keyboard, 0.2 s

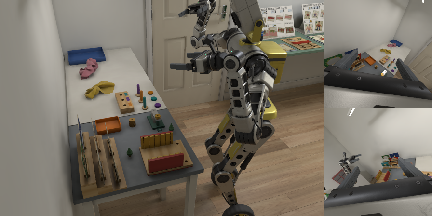R 144 373 1454, -60 10 -79, -74 31 60, 110. L 76 421 960, -79 24 56, 58 -1 82, 110. Base. Camera 919, 0 55 83, 100 0 0

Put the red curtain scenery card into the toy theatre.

R> a1 L> s1 B 3 0 1.7
